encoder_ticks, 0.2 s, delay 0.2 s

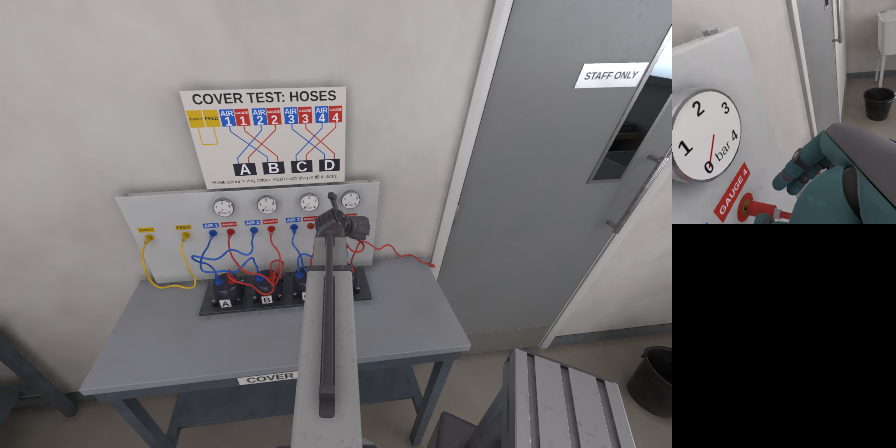R joints 64 93 85 145 50 -67, 307 -696 1093, 49 -57 -66, -82 -57 -11, 29, tips 21 27 122, 21 68 123, 4 74 123, -13 74 119, -24 58 105. Torso joints 699. Base. Head -64 35. Camera -9 90 1696, 35 -74 -58, -90 -43 0
2778,3103,85,3695,2613,1289,29,21,27,122,21,68,123,4,74,123,-13,74,119,-24,58,105,699,0,0,2048,1316,2449

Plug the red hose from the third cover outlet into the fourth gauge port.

2765,3048,62,3556,2516,1498,28,21,27,122,21,67,123,4,73,123,-13,74,119,-25,66,107,699,0,0,2048,1316,2449
